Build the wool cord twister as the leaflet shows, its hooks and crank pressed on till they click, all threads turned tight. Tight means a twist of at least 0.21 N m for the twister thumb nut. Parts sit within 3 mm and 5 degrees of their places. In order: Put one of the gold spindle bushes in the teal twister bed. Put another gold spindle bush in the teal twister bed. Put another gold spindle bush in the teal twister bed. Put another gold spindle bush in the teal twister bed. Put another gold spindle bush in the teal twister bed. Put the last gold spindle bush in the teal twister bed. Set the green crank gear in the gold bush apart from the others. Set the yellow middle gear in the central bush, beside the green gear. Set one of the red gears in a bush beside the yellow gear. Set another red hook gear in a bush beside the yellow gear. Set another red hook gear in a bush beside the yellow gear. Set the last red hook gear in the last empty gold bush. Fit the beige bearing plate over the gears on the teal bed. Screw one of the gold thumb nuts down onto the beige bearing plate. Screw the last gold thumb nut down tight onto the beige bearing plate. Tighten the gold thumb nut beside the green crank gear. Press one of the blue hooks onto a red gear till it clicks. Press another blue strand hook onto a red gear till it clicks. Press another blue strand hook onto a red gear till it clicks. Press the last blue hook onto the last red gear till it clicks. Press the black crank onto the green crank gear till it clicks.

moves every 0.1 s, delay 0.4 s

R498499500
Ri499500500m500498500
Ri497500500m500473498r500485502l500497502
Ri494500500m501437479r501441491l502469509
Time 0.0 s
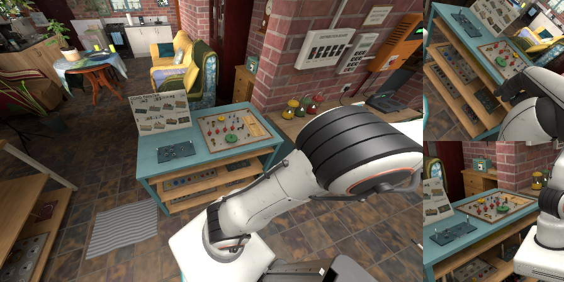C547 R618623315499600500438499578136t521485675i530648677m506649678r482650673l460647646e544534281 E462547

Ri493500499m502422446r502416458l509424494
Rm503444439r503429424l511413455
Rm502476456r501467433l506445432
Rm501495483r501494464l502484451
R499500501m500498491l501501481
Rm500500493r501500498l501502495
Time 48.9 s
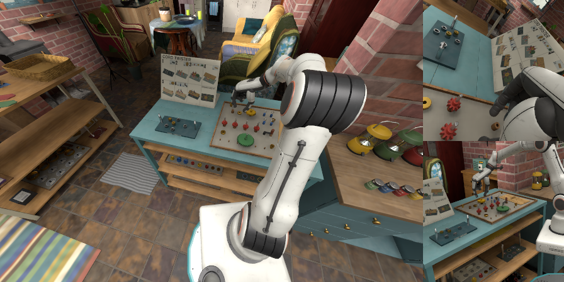C550 R554624419495600504421494561025t522534677i522598678m509562605r486557593l470555585e554535306 E494551

R551500499500505499500
R549501499500505499500
R548506499500504499500
R543514499500504499500
R532525499500504499500
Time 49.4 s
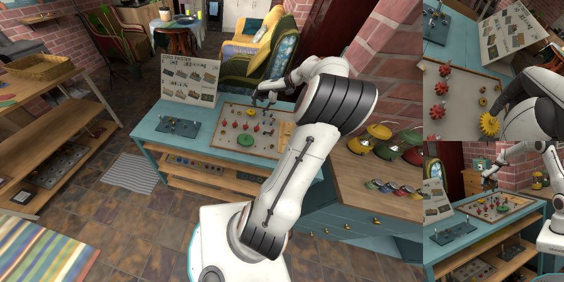C550 R582624419496600504428494569025t522534677i522598678m509562605r486557593l470555585e564539310 E494551

R520533499500503499500
R508531499
R502523499
R499511499
hold
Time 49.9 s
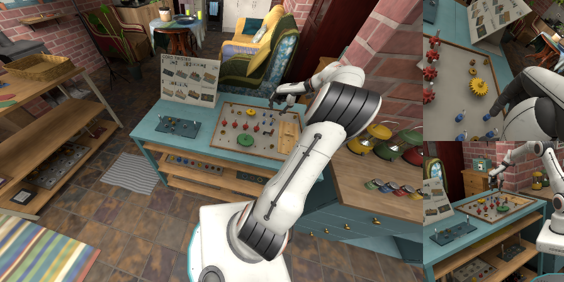C550 R602633419496600503433495574025t522534677i522598678m509562605r486557593l470555585e573546314 E494551

hold
hold
hold
hold
R498499499
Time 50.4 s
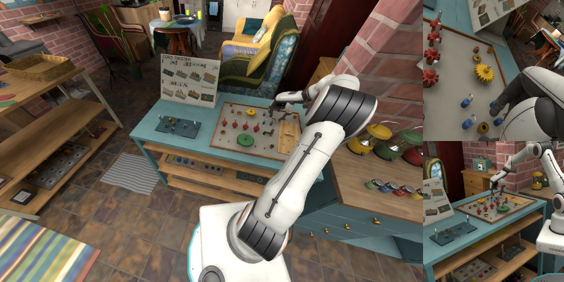C550 R603641419497600504433495574025t522534677i522598678m509562605r486557593l470555585e574547315 E494551

hold
R498499499
hold
hold
hold
R500506500t500505500i500495500
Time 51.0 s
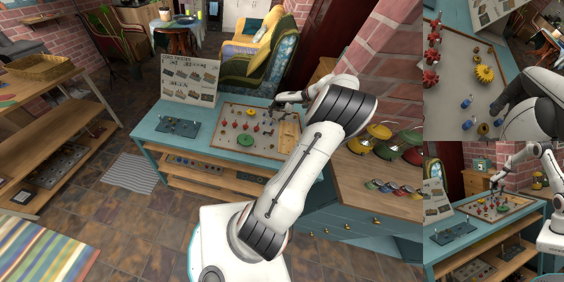C550 R603641419497600503433495574025t522534677i522598678m509562605r486557593l470555585e574547315 E494551

R500513501
R500515500i499495500
R499511499t500501500
R499505499t500505499i500494499m500500497r500500498l500500497
Rt499500500i500498500m500499500r500500501l501500500
Rt500503499i501495499m500500499r500500499l500500499
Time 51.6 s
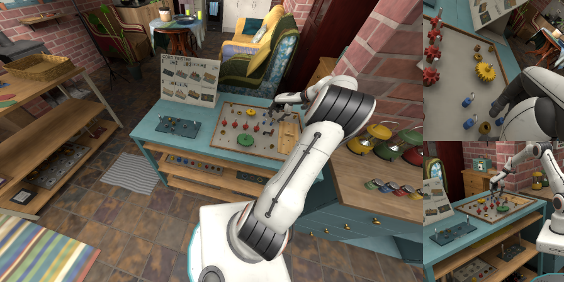C550 R603646420497600503433495574018t522539677i522594678m509562605r486557593l470555585e575548317 E494551

Rt500500501i500499500m500500502r500500501l500500501
Rt500503500i500495500
Rt500503501r500500501
Rt500505500i500496500
Ri501495500
Rt500502500i500499500
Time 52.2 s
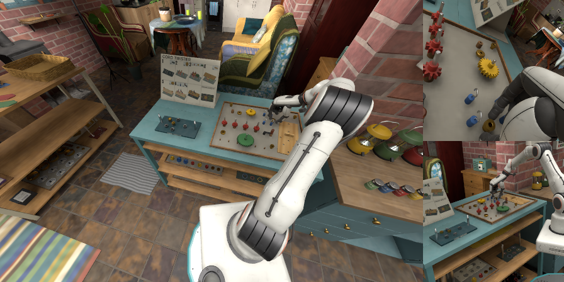C550 R603648420497600503433495574013t522542676i522589678m509562605r486557593l470555584e575549317 E494551

Rt500503499i500497499m500500499r500500499
Rt500506498i500494498m500499495r500500496l501501496
Ri501494498
Rt500507498i501494498m500500495r500500496
Rm500500495r500500496l501501497
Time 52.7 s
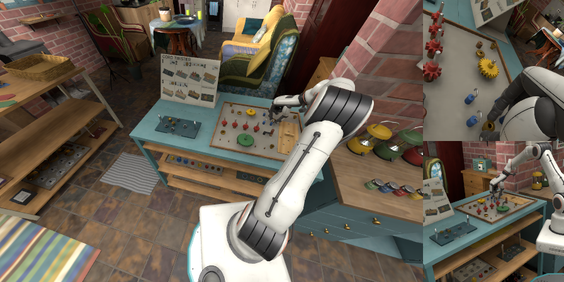C550 R603648420497600504433495574008t522545677i522586678m509562605r486557594l470555584e575549317 E494551

Rr500500496l500501497
Rm500500496r500501496l500501497
R500493499m500500496r500501496l500501497
R500483499
R498470499m500501496r499501497l500501497
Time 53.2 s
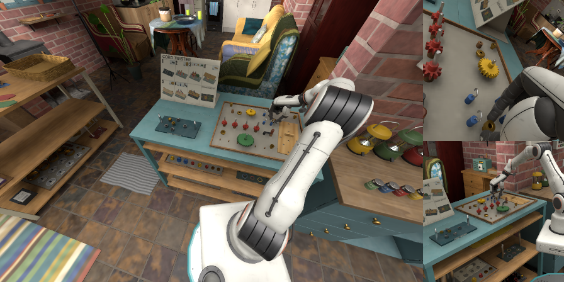C550 R603648420497600503433495574006t522546676i522585678m509562598r486557587l470557578e575549317 E494551

R494458499500499500500
R484455499500498500500r499502498
R472461499500498500500
R461472499499497500500
R452484500500496500500
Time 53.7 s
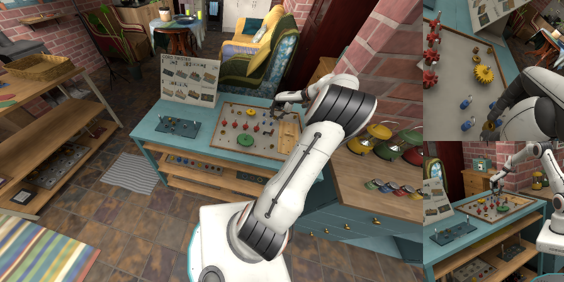C550 R602636420497600504433495574007t522546676i522585678m509563592r486558582l469559574e573546314 E494551

R449494500500496501500
R447497499500496501500
R448499499500496500500
R447499499500496500500
R447498500500496501500
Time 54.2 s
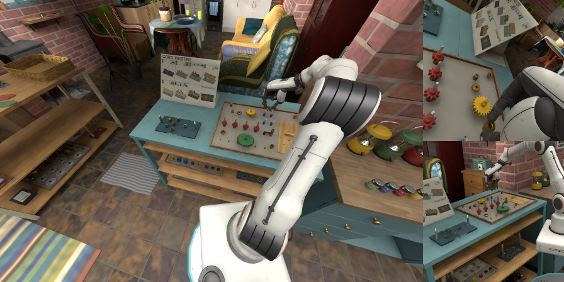C550 R577624420497600504428495569007t522546676i522585678m509563592r485560581l469559574e562538309 E494551

R447498500500496501500
R447499499500496501500
R448499499501496501500
R447498499501496501500
R447498499501496501500
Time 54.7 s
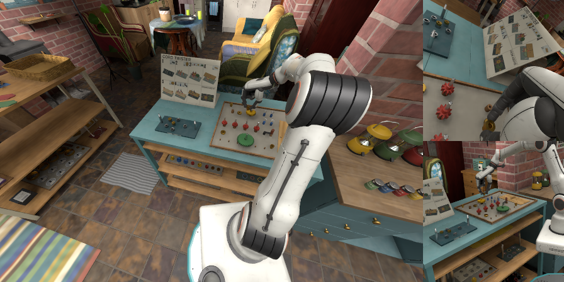C550 R551623420497600503424496564007t522546676i522585678m509563592r485560581l469559574e552534306 E494551

R449499499500495501500
R448498500500495501500
R448498500501496501500
R449499499501496501500
R449499499501496501500
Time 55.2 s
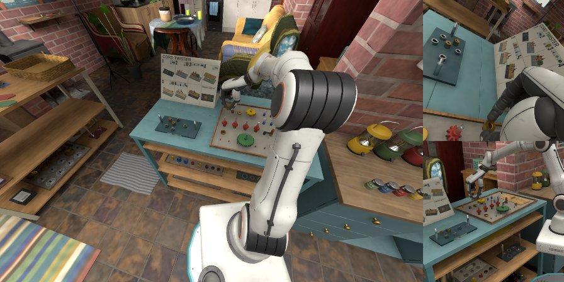C550 R519623420497600502418496557007t522546676i522585678m509563592r485560581l469559574e544533305 E494551

R448499500501496501500
R448499500501496501500
R449498500501496501500
R449498500501496501500
R448499500501497501500
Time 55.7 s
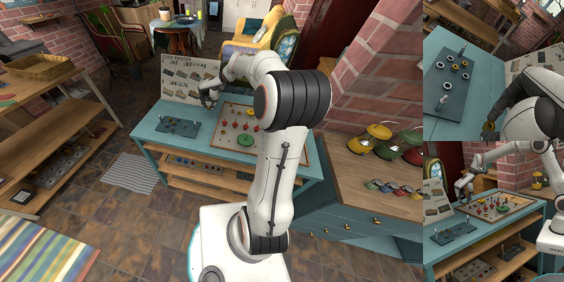C550 R493623420497600502414496551007t522546676i522585678m509563592r485560581l469559574e537534307 E494551

R450503500501497501500
R453510500501497501500t502506499r500501500
R462520500501497502500
R474531500501497502500
R487535500
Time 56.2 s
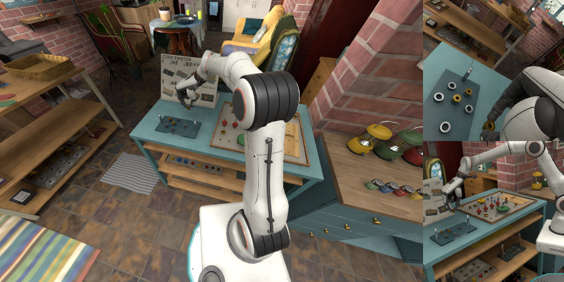C550 R464624421497600502411496545007t522546676i522585678m509563592r485560581l469559574e527538312 E494551

R496529500
R501518500t499506499
R502506500
hold
hold
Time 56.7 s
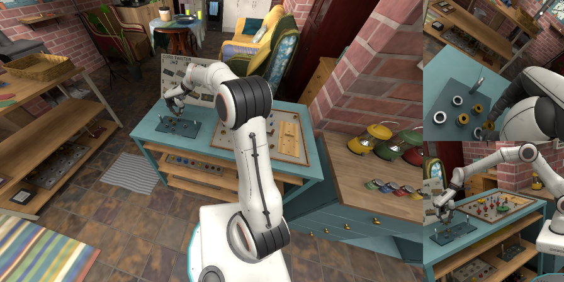C550 R451640421496600502409496541007t523546677i522585678m509563592r486560581l469559574e521543319 E494551

hold
R502499500
R503499500
R503499500
hold
hold
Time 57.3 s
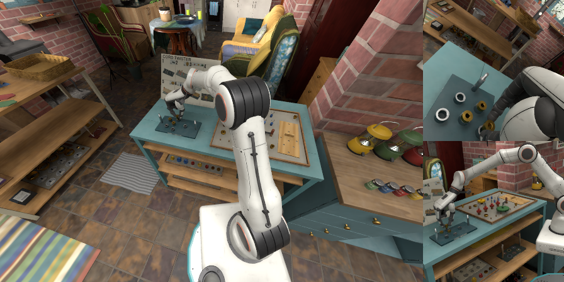C550 R451641421495600503409495542007t522546677i522585678m509563592r486560581l469559574e521543319 E494551

R501499499
R501500499499500499500
R500501499499500498500
R500502499499500498500
R500501499498500498500
R500501500
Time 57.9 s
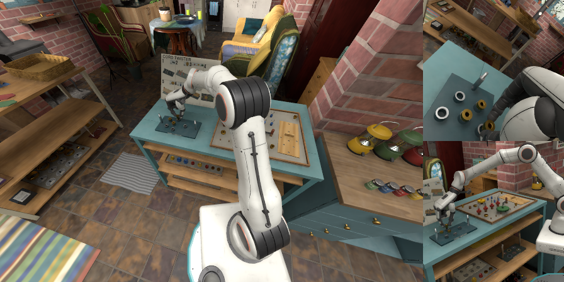C550 R452641421496600502409496542007t522546677i522585678m509563592r486560581l469559574e521544319 E494551

R500501500500500499500
R501501499
R501501499
R501502499
R501503499
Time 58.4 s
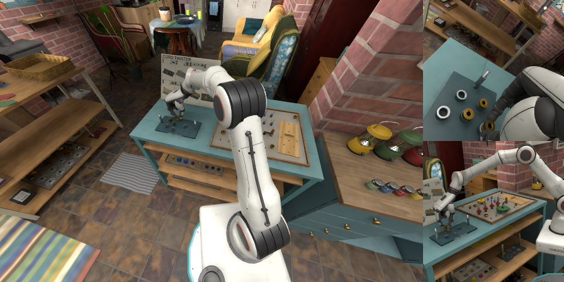C550 R451643421499600500409499542007t522546677i522585678m509563592r486560581l469559574e520545321 E494551

R501503499
R501503499
R501503499
R501503499
hold
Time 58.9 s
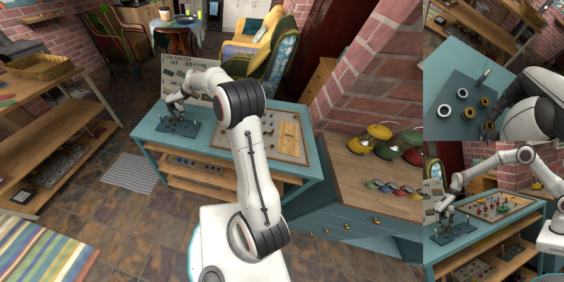C550 R451645421500600500409500542007t522546677i522585678m509563592r486560581l469559574e520545321 E494551

hold
Ri501495499
Rt500502499i500498499
Rt500499500i500501500
hold
Rt500498500i500502500
Rt500497500i499502500
Rt500495500i499505500m500500501r500500501l500500501
Rt500497500m500501505r500500504l501498505
Rm500500506r500500505l500499505
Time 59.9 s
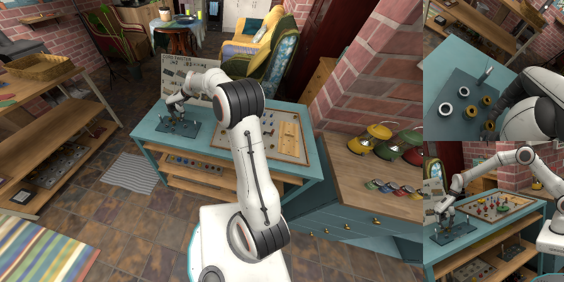C550 R451646421499600500409500542009t522544677i522586678m509563592r486560581l469559574e520546322 E494551

Rr500500505l501498507
Rm499500503r500496506l501498505
R501498499m499500503r500497505l501498504
R501496499t500499500i500502500r500498505l500500502
R501492499t500494500i500506500m500500503l500500502
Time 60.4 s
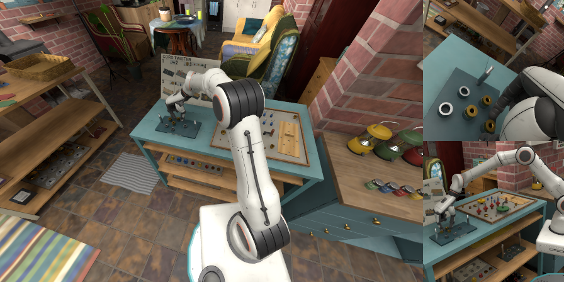C550 R451646421499600500409500542016t522541677i522592678m509563597r486560587l469557579e520546322 E494551

R501488499m500500503
R502481499m500500503
R505475498m500500503
R515477496500501500500l501500500
R527485493500502500500m500499502
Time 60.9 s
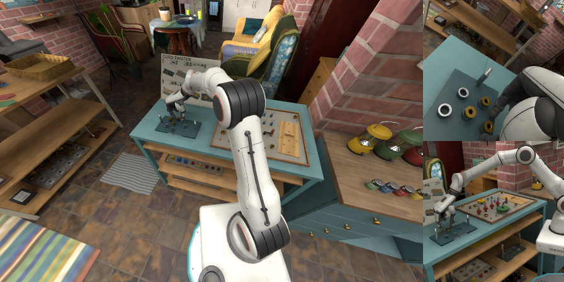C550 R451643421499600500409499542023t522535677i522597678m509563602r486557593l469555584e520545321 E494551

R540494491500503501500m500499502
R548497489500504501500
R553499488499505500500
R555500487499505500500
R554500492499505500500
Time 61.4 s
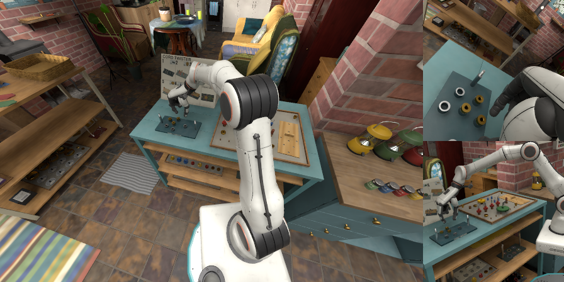C550 R462635418499600501410498544024t522535677i522598678m509562605r486557593l470555585e526539314 E494551

R554499498500505499500
R552500506500505499500
R551500514499505500500
R548500522499506500500
R545500528500506499500
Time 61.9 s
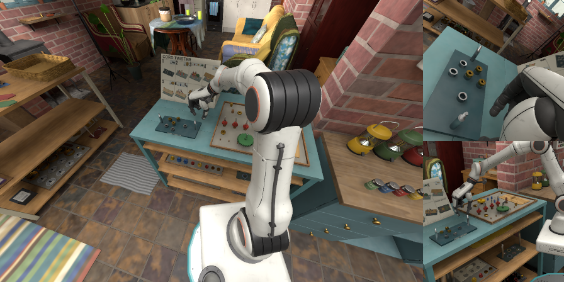C550 R491634415497600502415497553024t522535677i522598678m509561605r486557593l470555585e536533305 E494551

R541500534500506499500
R538499539501506500500
R534499541501505500500
R533499543501505500500
R531500543501505499500
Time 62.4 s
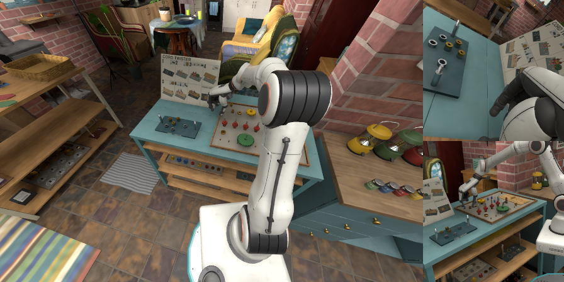C550 R518635430496600501422496563024t522535677i522598678m509561605r486557593l470555584e543537313 E494551

R530500542502505499500
R525501535502504500500
R520504527502504500500
R511511517
R504516507
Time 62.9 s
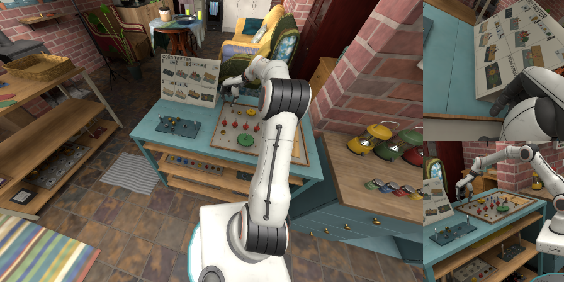C550 R535635453497600502428496569024t522535677i522598678m509561605r486557593l470555585e550551330 E494551

R501513502
hold
hold
hold
hold
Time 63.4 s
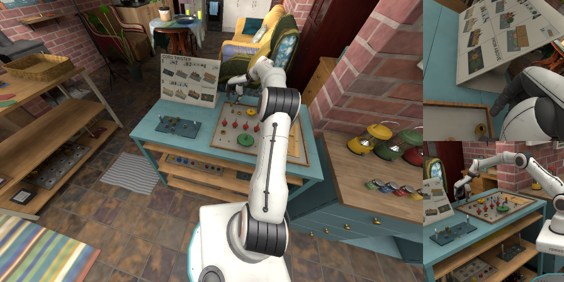C550 R540641460497600503430496571024t522535677i522598678m509561605r486557593l470555585e552560337 E494551

hold
R499499498
R498499498
hold
hold
hold
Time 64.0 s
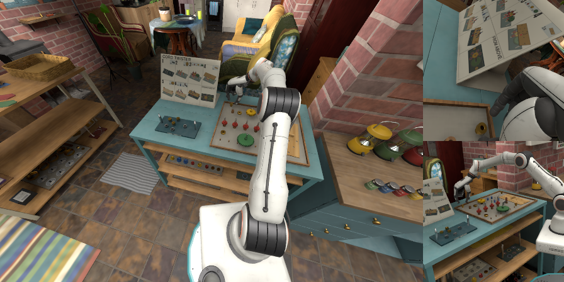C550 R540641460497600504430495571024t522535677i522598678m509561605r486557593l470555585e552559337 E494551

R500507499t500505500i500497500
R499514499t500506500i500495500
R499517499
R500512499t499501500i499499500
R500506499t500505499i500495499m500500498r500500498l500500498
R500502499t499501500i499498500m500501500r500500501l501500500
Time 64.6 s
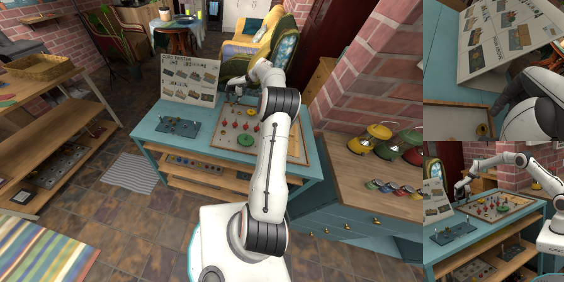C550 R539644459497600503430495571019t522538677i522596678m509561605r486557593l470555585e552560337 E494551

Rt500503499i500497499m500500499r500501500l501500500
Rt499500500i499500500m500500501r500500501l500500501
Rt500504500i500496500
Ri500498501
Rt500504500i500496500
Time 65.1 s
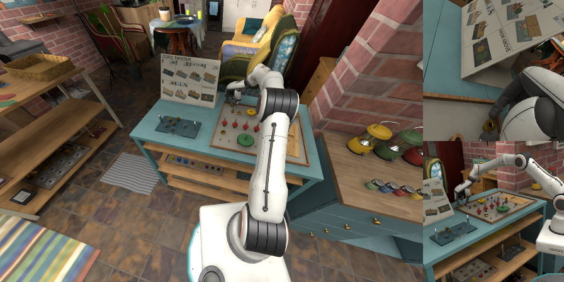C550 R539648459497600503430495571013t521542676i522592678m509562604r486557593l470555584e552560338 E494551

Rt500504500i500495500
Rt500504500i501495500
Rt500499500i500499500
Rt500503499i500496499m500500499r500500499l501500499
Rt501505498i501494498m500500495r500500496l501501496
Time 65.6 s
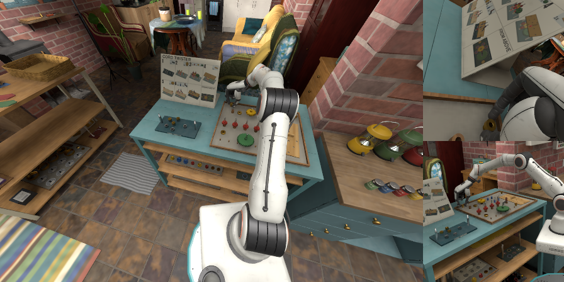C550 R539648459497600503430495571007t521547676i522588678m509561605r486557593l469555584e552560338 E494551

Ri501495498
Rt501507498i501494498m500500495r500500496l501501496
Rm500500495r500500496l501501497
Rr500500496l501501497
R500497499t500506499m500500496r500501496l500501497
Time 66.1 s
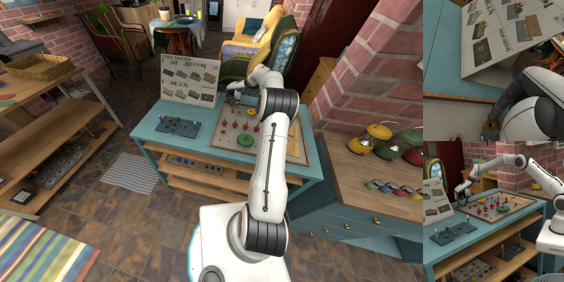C550 R539648459497600503430495571005t522547676i522586678m509562601r486557590l470556581e552560338 E494551

R500487499m500500496r500501496l500501497
R500477499
R499469498m500501497r499501498l500501498
R497469494
R490478486500501500500r499502498l500500499
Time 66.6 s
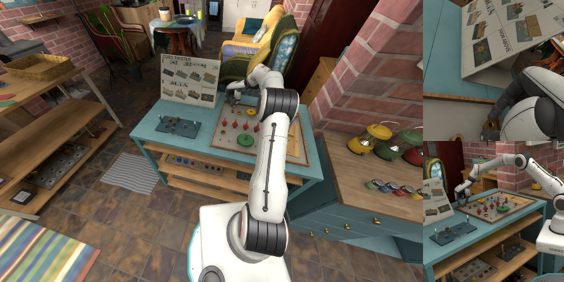C550 R539647459497600503430495571005t522547676i522586678m509562595r486558585l470558576e552560338 E494551

R482489476500503500500
R474497467500504500500
R469498460500505500500
R465499458499506500500
R463499460499506500500
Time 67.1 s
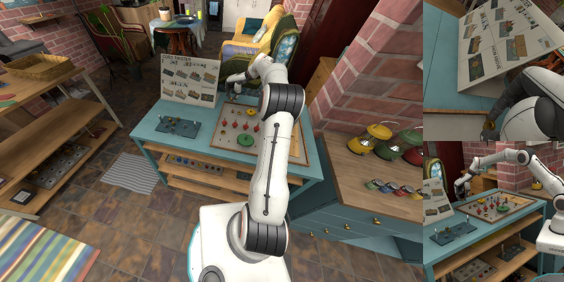C550 R535634454497600504432495573006t522547677i522586678m510563592r485559582l469559574e549551330 E494551

R460499464499506500500
R457498467499507500500
R454499471499507500500
R452499475500507500500
R452499479500507500500
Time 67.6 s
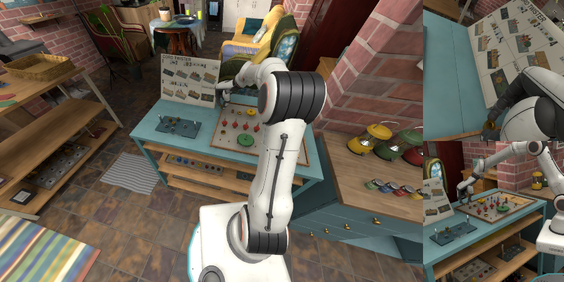C550 R516634433497600504441495580006t522547677i522586678m510563592r485559581l469558574e541535310 E494551

R451498480500507500500
R451498482499506500500
R453498485500506501500
R452499487500507501500
R453499488500507501500
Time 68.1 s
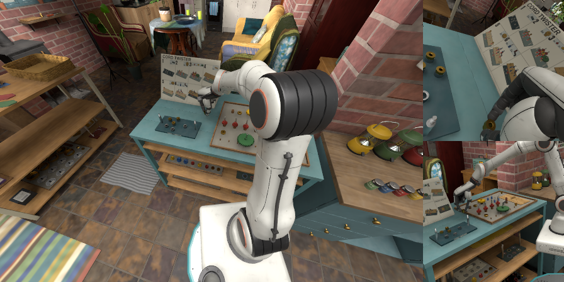C550 R487634419498600505454495589006t522548677i522586678m510563592r485559581l469558574e533530298 E494551

R451498488500506500500
R450498488500506500500
R449499488500506501500
R449499487500506501500
R457501489501505501500
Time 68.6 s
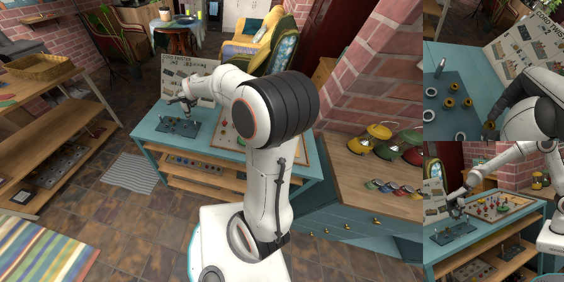C550 R463634413499600504464496593006t522548677i522586678m510563592r485559581l469558574e525531297 E494551

R467506492501504501500
R480513494
R491518497
R499514499
R501506499
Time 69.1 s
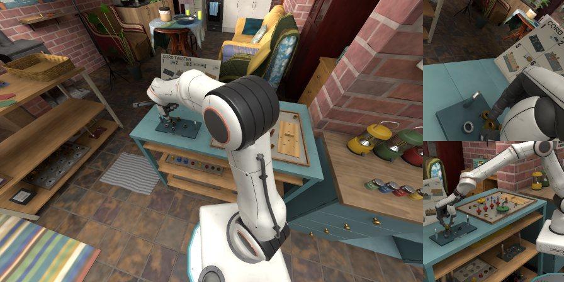C550 R438635408499600505474495596006t522548677i522586678m510563592r485559581l469558574e514535300 E494551

hold
hold
R502499499
R502499499500501500500
hold
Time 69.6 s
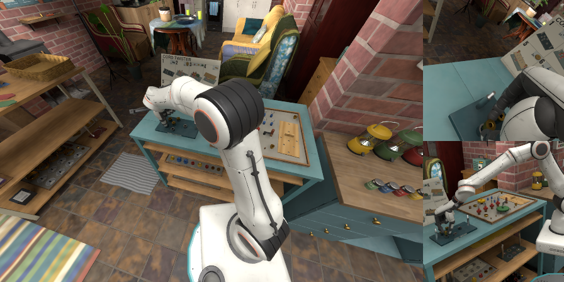C550 R435641407498600505474495596006t522548677i522586678m510563592r485559581l469558574e512536302 E494551

R501500500499500499500
R501501500498500498500
R501502500498500498500
R501502500498500499500
R501501500t501507498i500495499r500501500
R501501500
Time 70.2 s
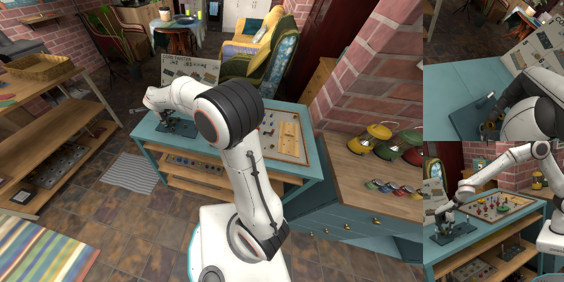C550 R435642407500600504475496597006t522548677i522586678m510563592r485559581l469558574e511537302 E494551

R501501500500500500500
R501501499
R501501499
R501502499
R501503499
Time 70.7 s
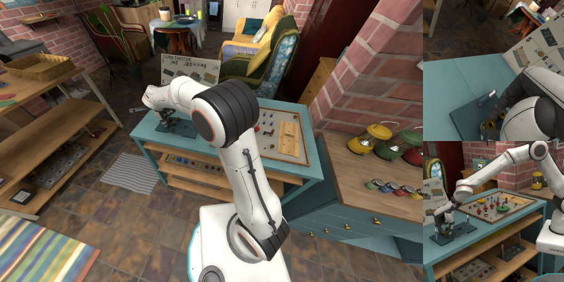C550 R435643407501600501475499597005t522548676i522587678m510563592r486560582l469558574e510538304 E494551

R501504499
R501504499
R501503499
hold
hold
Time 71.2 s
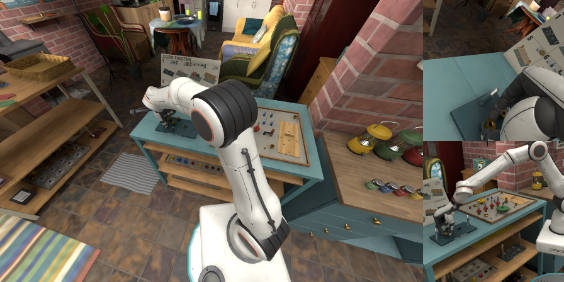C550 R435645407501600501475499597005t522548676i522587678m510563592r486560582l469558574e510538304 E494551

Rt500504499i500495499
Rt500501500i500499500
Rt500499500i500501500
Rt500498500i500501500
Rt500498500i500502500
Rt500497500i499503500
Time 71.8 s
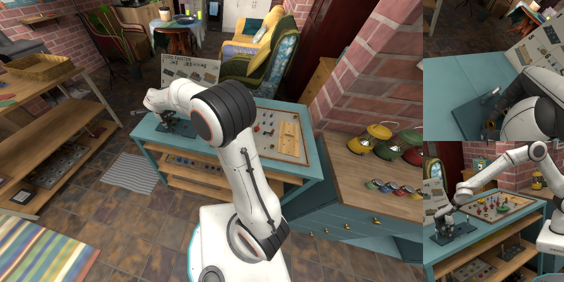C550 R435646407501600501475499597006t522548676i522587678m510563592r486560582l469558574e510538304 E494551

Rt500496500i499505500
Ri499503500m500500501r500500501l500500501
Rt500497500m500501504r500500504l500500503
Rm499501506r500500505l500500505
Rm499500506r500501505l501498507
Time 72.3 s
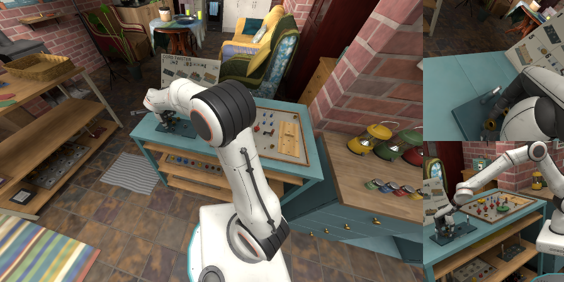C550 R435647407501600501475499597010t522545676i522590679m510563592r486560582l469558574e509538304 E494551

R501497500t500499500m499501505r500497507l501499504
R501495499t500497500i500502499m500500503l500500502
R501491499t500493500i500505499m500500503r500498505l501500502
R501486499m500500503
R502477499m500500503r500500502
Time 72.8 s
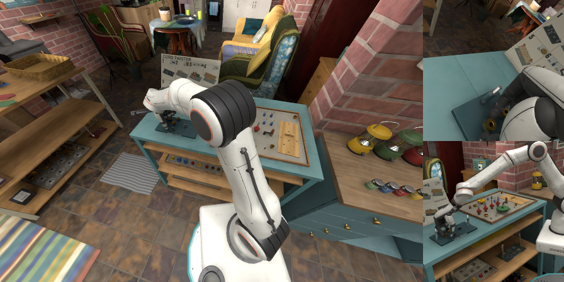C550 R435647407501600501475499597015t521542676i521593679m509563598r486560587l469557581e510538304 E494551

R505468500l500499501
R512460501500501500500m500499502l500499501
R523460501500502500500
R536470502500502500500m500499502l501499501
R547482503500502500500
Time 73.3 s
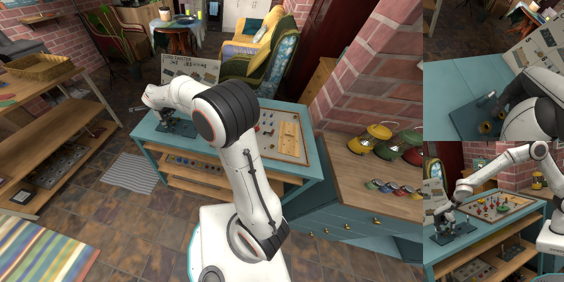C550 R436639407501600501475499597024t521535676i521598678m509563603r486557594l470557583e512536302 E494551

R552492504500503500500
R553497504
R554499505499503499500
R554499505500503499500
R554500504500503500500
